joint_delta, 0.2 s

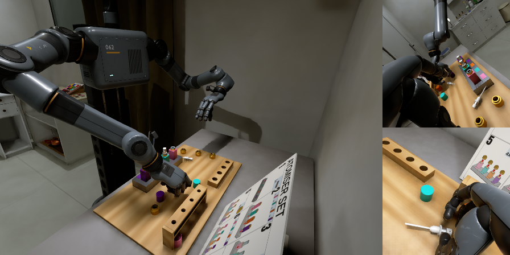R joints 63 60 -98 99 56 -19 57, 563 -123 40, -21 24 -95, 91 39 -10, 11, tips 17 27 108, 26 65 109, 6 44 75, -13 41 66. L joints 0 47 0 120 98 -77 -56, 447 192 181, 5 -34 -94, -12 93 -35, 96, tips 17 13 122, 29 -106 123, 6 -107 125, -18 -107 121. Torso joints 706. Camera 925 -482 493, -58 70 -40, 76 65 4

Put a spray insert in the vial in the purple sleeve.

R494500504498487501509499t500500500i499499500m500500499r500500500 Lt500500500m500500500r500500500
